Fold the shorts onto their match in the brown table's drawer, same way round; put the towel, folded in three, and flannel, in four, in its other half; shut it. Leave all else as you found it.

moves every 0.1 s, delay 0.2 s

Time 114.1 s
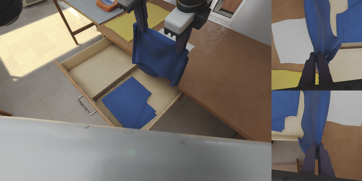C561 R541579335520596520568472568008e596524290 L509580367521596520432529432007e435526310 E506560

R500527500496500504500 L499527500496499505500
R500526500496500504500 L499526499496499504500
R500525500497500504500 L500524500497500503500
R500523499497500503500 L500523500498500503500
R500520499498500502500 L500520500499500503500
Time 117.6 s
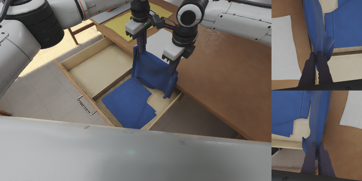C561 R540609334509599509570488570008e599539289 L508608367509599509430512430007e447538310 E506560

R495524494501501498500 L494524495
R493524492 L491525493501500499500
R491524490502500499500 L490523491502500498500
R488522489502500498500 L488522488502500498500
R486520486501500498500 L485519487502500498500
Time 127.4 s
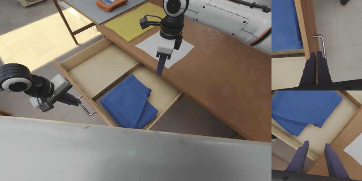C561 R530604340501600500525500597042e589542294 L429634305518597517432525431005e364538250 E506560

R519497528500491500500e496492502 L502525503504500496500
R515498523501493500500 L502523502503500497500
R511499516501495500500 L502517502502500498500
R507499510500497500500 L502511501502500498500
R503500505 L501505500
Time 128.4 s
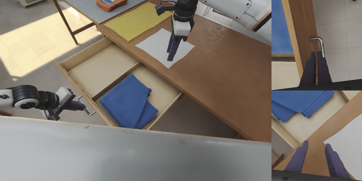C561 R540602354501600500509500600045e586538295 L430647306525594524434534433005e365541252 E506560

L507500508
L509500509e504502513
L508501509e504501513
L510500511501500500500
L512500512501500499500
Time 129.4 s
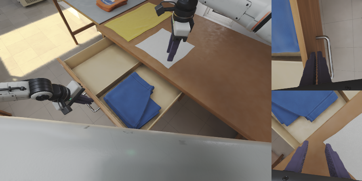C560 R540602354501600500509500600045e586539295 L441648317526593526435537434004e370545264 E506560

L525499524503500497500
L524499524503500497500
L524499524503500497500
L524499524503501497500
L524499523503500497500
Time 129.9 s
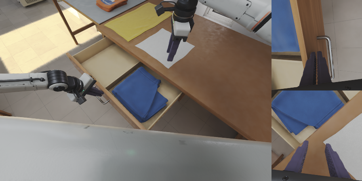C560 R540602354501600500509500600045e586539295 L453648330530590530437543435005e377550276 E506560

L524499523503500497500
L524499524503500497500e517504518
L524499524503500497500
L523499524503500497500
L523500523503500497500
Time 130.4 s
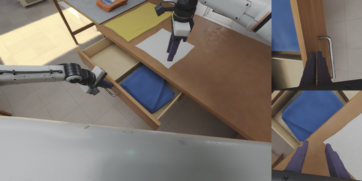C561 R540602354501600500509500600045e586539295 L466648343534587534439549438004e386554286 E506560

L523500523503500497500
L523500524503500497500
L523500523503500497500
L519499520
L516499516502500498500
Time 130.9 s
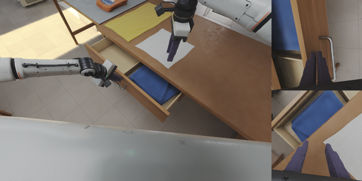C561 R540602354501600500509500600045e586539295 L479648355539584538441555440005e396557293 E506560

L514499515502500498500
L514499514502500498500
L511499511502500499500
L507499508
L505500506501500499500
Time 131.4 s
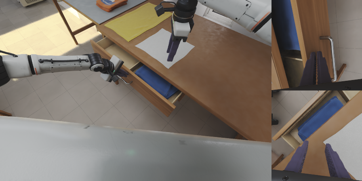C561 R540603354501600500509500600045e586539295 L486648363541582540443557441005e404559297 E506560

L505500505
hold
hold
hold
L496494496499500501505
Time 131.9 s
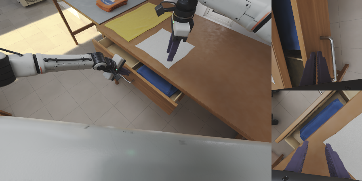C561 R540602354501600500509500600045e586539295 L488648365541581541443558442005e405560298 E506560

L491487492497500503511
L487480489495499505500
L488475487493498506504
L491472492491494506500
L496471496490490505504e506479509
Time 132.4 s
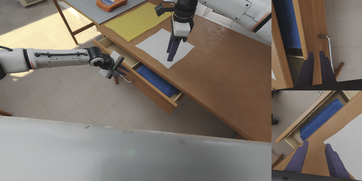C561 R540603354501600500509500600045e586539295 L484640361536586536441551437020e401553298 E506560

L498472497490488505500e511479511
L498472498491487505505
L498473499491487505500
L499474499491488504504
L500474499491488504500
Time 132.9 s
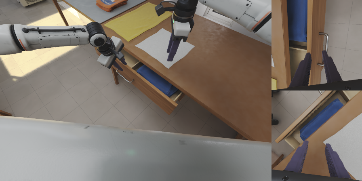C561 R540602354501600500509500600045e586539295 L482624359521594527453534418029e406543302 E506560

L500475500491487505504
L500476500491487505500
L500478500491488504504
L501479500491488504500
L502480500491488505503
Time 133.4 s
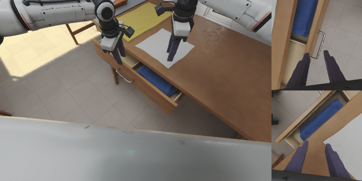C561 R540602354501600500509500600045e586539295 L482611359508599514472516405041e415536307 E506560

L503483501493489504500
L503488501494491503500
R500500500 L501492501496494502500
L501495501498497501500
L501498501499499501500
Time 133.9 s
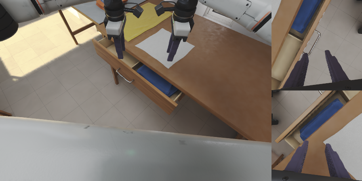C561 R540602354501600500509500600045e586539295 L483603359501600502489502401044e425532309 E506560

hold
hold
hold
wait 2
B501500505
B502500515
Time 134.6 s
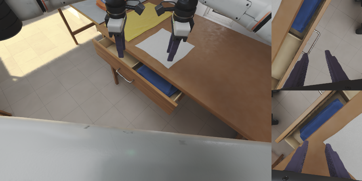C561 R540602354501600500509500600045e586539295 L483602360500600501490501400044e427532310 E506560

B504500526
L498500500 B506500537
R499500501 B507500546
B509501554
R498500500 L499500500500499500500 B510501562
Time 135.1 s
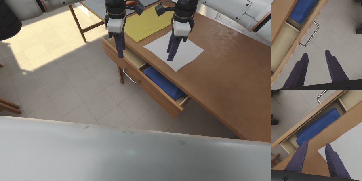C561 R540602355501600500509500600045e585539295 L483602359500600501490501400044e426532309 E506560

Le499495499 B511501568
B511500573
B512501576
B512501579
R499500500500499500500 B512501579
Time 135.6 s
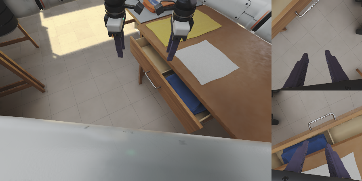C561 R539602355501600500509500600045e585538295 L482602360500600501491501400044e426530309 E506560

B512501578
B512501575
B511501572
R501500501 B510500566
B509500560
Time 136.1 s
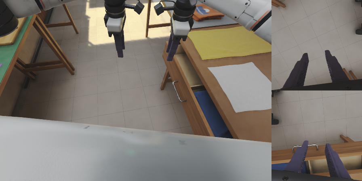C561 R539602354501600499508500600045e585538295 L482602359500600501491501400044e426530309 E506560

B508500552
B507501543
R501500499 L501500500 B505500533
B504500523
B502500512
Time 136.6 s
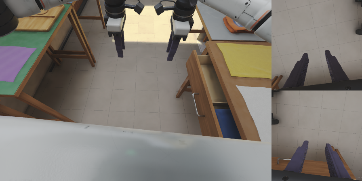C561 R540602354501600500508500600045e585538295 L483602360500600501491501400044e426530309 E506560

R501500500500501501500 L501500500500501500500 B504500503
L501500500 B514500499
B529500499
B544500500
B553500501
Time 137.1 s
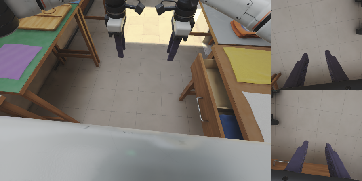C560 R540601355500600500509500600045e586539296 L483601360500600501490501400044e426530310 E506560

B557500501
B555500500
B549500500
B539500500
B526500500
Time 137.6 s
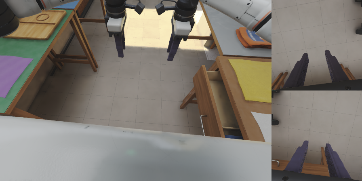C561 R540602354500600499509501600045e585538292 L483602359500600500490500400044e426530307 E506560

hold
B501500497
R500498498 B501500491
B505500483
B508500476
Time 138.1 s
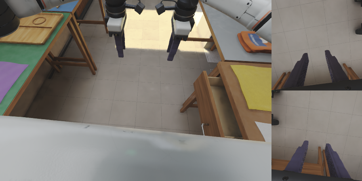C560 R540601355500600500509500600045e586539296 L483601360500600501490501400044e427530310 E506560

R501501500 B510500470
L501499499 B512500464
R501500500 B514499457
B515499451
B517499446
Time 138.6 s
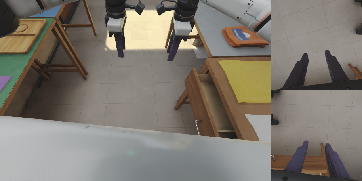C560 R540602354500600500509500600045e586539295 L483602359500600501490501400044e427530310 E506560

L501500500 B518499441
R500500500 B520499436
B521499432
B522499428
B523498425
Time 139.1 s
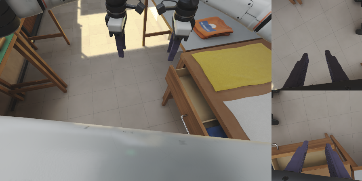C561 R541602354500600500509500600045e586539295 L483602360500600501490501400044e427530310 E506560

R501500499 B524498422
B525498419
B525498417
B526498417
B526498416
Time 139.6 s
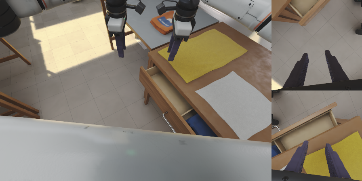C561 R541602354500600500509500600045e587539295 L483602359500600500490500400044e427530310 E506560

B526498416
B526498416
B525498418
B525498419
B524498421
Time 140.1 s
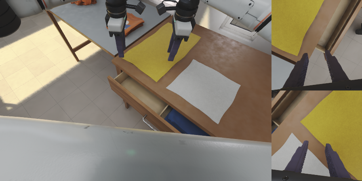C561 R541602354500600500509500600045e587539295 L483602359500600500490500400044e427530310 E506560

B523499424
B522499428
B521499431
B520498435
R500500500 B519499440
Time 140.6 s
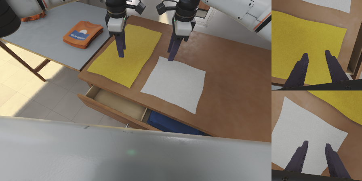C561 R541602354500600500509500600045e587539295 L483602359500600500490500400044e427530310 E506560

B517499445
B515499450
R499500500 B514499456
B512500463
L499500500 B510500469
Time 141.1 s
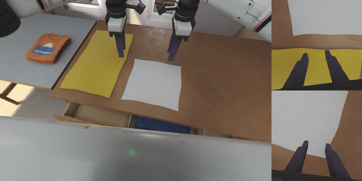C561 R540602354500600500509500600045e586539295 L483602360500600501490501400044e427530310 E506560

R499499500 B507500475
L499499500 B505500482
R499500500 L499500500 B503500489
R498500500
L499500500
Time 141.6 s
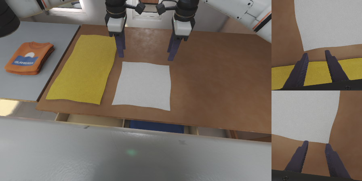C561 R540602354500600500509500600045e586539295 L483602360500600501490501400044e427530310 E506560

hold
hold
hold
R501506503 L500507504
R502514507500500500497 L500514508500500500497
R504525511 L501524512500500500497
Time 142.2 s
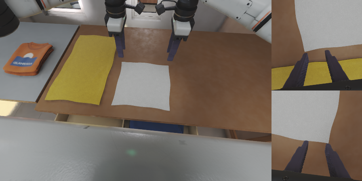C561 R540602355500600500509500600045e585539295 L483602360500600501490501400044e427531310 E506560

R505532513 L501532515
R504537512501501500496 L501538514500500500500
R503539510 L501539511
R501535507 L501535508
R500528504 L500528505
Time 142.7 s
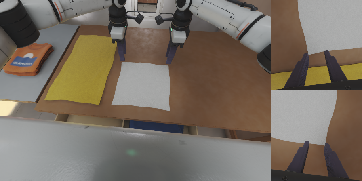C561 R542618360500600499510501600040e579547296 L483618366500600500490500400041e435541310 E506560

R500520502 L500520502
R500513501 L501513501
R500506501 L500506501
hold
L500500500500500500500
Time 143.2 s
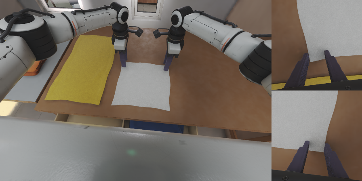C561 R542630362500600500510500600040e576552296 L483630368500600500490500400041e439546310 E506560

hold
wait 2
R500503500 L500502500
R500505500 L500505500
R500505500 L500506500
R500503500 L500504500
